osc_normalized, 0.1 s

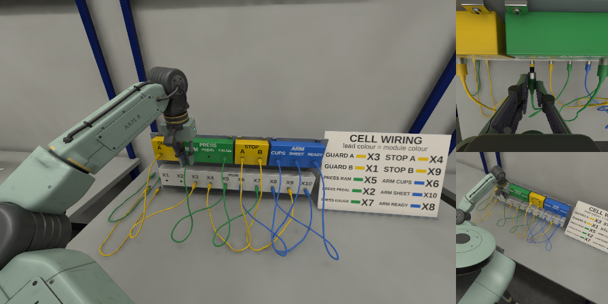R 675 202 218, 20 0 -98, 2 -100 0, 14. Base. Camera 247 11 481, 88 10 -46, 12 -99 0

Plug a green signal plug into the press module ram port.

[0.010, -0.002, 0.000, 0.000, 0.000, 0.000, 1.00, 0.000, 0.000, 0.000]
